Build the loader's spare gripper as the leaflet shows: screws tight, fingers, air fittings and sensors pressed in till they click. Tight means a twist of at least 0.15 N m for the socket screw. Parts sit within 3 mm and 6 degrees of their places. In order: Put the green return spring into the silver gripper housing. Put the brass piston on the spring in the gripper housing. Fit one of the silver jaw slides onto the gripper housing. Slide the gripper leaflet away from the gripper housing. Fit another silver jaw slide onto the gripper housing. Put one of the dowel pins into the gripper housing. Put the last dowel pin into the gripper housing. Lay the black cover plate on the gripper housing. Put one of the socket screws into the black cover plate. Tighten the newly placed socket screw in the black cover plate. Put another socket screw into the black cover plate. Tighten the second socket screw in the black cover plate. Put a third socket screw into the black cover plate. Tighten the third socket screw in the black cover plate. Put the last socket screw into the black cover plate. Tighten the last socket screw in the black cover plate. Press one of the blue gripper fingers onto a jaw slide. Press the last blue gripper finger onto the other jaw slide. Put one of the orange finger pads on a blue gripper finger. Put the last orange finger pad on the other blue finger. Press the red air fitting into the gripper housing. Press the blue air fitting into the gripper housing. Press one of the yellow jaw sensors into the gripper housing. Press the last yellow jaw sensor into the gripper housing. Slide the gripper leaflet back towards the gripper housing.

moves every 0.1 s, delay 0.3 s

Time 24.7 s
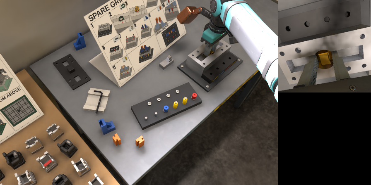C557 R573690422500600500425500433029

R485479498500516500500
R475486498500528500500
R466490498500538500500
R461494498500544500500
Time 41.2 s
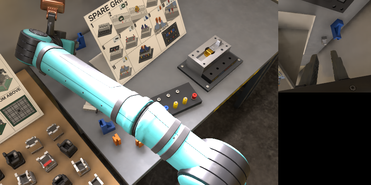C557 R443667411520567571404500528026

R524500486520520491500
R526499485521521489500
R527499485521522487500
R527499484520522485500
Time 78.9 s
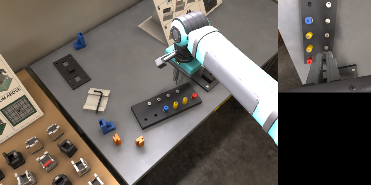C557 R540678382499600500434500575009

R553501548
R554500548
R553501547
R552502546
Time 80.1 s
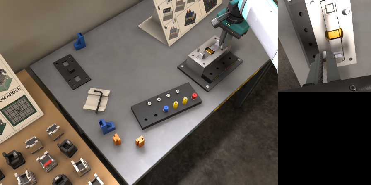C557 R584681423499600500434500575009

hold
R500499499
R501500499
R501501499
R501503499
R500504499
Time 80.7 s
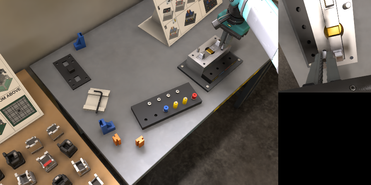C557 R585683424500600500434500575009

R500505498
R500505498
R500505498
R500505499
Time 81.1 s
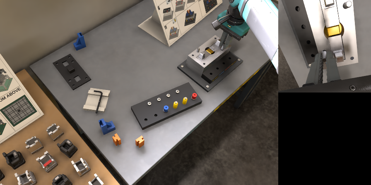C557 R585684424500600500434500575009

R500505499
R500504499
hold
hold
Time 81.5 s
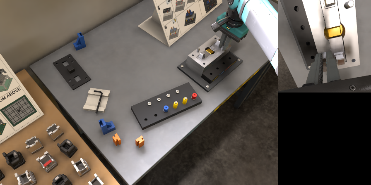C557 R585686424500600500434500575009

hold
R500500499501500500523
hold
hold
hold
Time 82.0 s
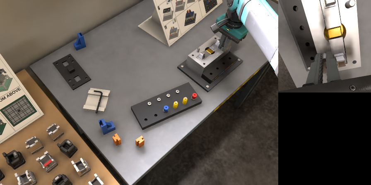C557 R585687424500600500434500575009

R498495502
R498485501
R498476501
R497469501
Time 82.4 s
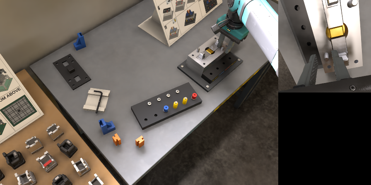C557 R586687423500600500434500575029

R490470500
R478478499
R462487496
R447491494500501501500
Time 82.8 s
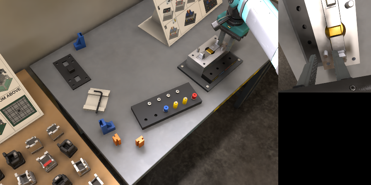C557 R586683423501600499434501575030

R436493492
R431495492
R429496492500501500500
R428496492
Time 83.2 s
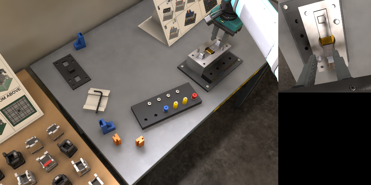C557 R573677423500600500434499575032

R428497492
R428497492500501501500
R429497492
R429498492500501501500
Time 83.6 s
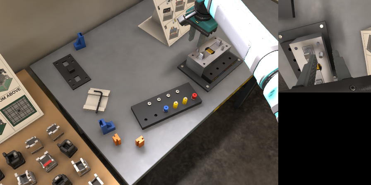C557 R550676421500600500435500576032

R429499492
R429498492500501501500
R429499493
R429499492500501501500
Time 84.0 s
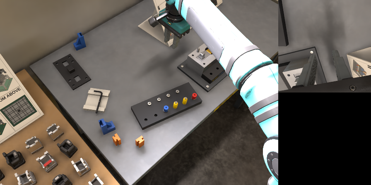C557 R526676418500600500436500576032

R428500492
R428500492500501500500
R428501492
R429502492500501500500
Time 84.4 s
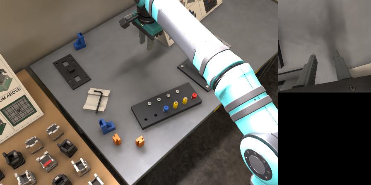C557 R506676417500600500436500577032

R429503492500501501500
R429505492500501501500
R430507492500501501500
R430510492
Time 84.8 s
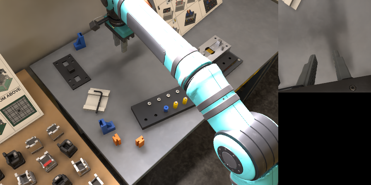C557 R479677414500600501437500578032

R431514492500501501500
R432519492
R439526493500501500500
R449532494500501500500
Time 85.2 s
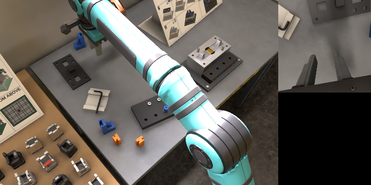C557 R459679412500600501438500578032

R464532495
R480528497
R491519498
hold
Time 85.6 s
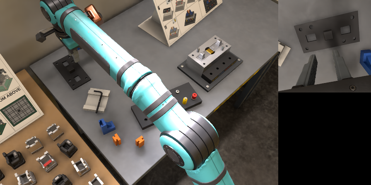C557 R438687410500600501439500579032

hold
hold
R501499499
hold
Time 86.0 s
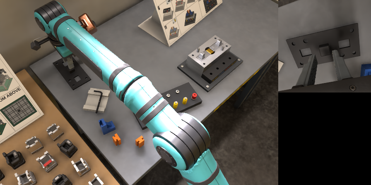C557 R433695410500600500439500579032

R501500499500500500505
R500505499
R500511500
R500518500
R501520499
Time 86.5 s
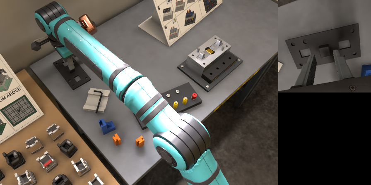C557 R433696410500600500439499579037

R501519499
R501514499
R501508499
R500503499
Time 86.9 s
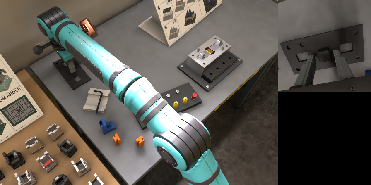C557 R433702410500600500439500579037

hold
hold
R500499498500500500463
hold
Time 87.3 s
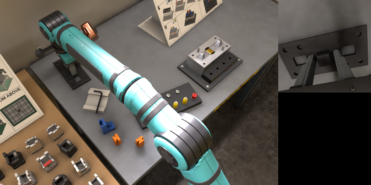C557 R433705410500600500439500579037

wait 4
R501493499
R501482499
R503466500501499501500
R507450500501498500500
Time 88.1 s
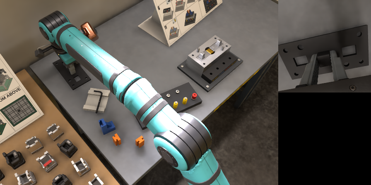C557 R433705410500600500439500579024

R517440500500495500500
R528439501500491500500
R541444502500486500500
R551451503500483500500
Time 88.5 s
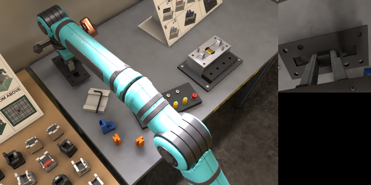C557 R434694410500600501438499578024

R559460503500481500500
R563468504500479500500
R566475504500478500500
R568479504500478500500
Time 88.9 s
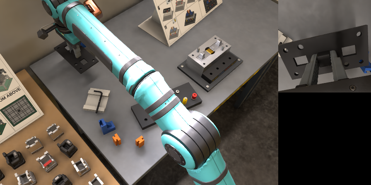C557 R444679411499600501428499570024

R569484504500478500500
R570487504501477500500
R571490504501477500500
R571493505501476500500
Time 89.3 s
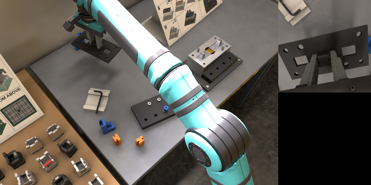C557 R465670413499600500414499550024

R571495505500477500500
R570496505500477500500
R570497504500477499500
R571497504501477499500
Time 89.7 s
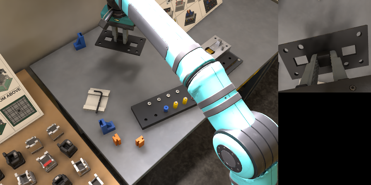C557 R491667415499600500403499522024

R571498504501476499500
R571499505501477500500
R570500505500477500500
R570501504500477500500
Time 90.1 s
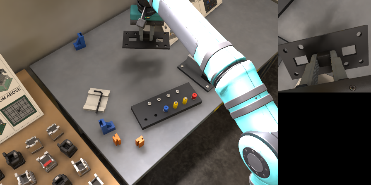C557 R511667417499600499400499499024

R570502504500476500500
R571504504500476500500
R570506504500477500500
R569509505500478499500
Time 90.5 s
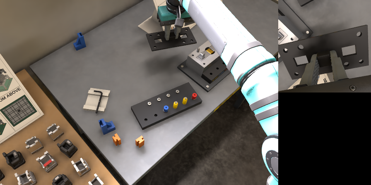C557 R534668419499600500404499473024

R563513504500479499500
R554517503500482499500
R539520502500487500500
R522520501
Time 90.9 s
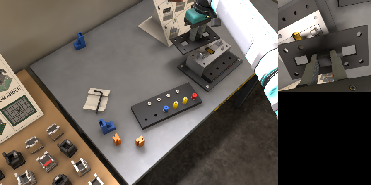C557 R557670421499600499415498448024

R510515500501497500500
hold
hold
R500498498500500500500
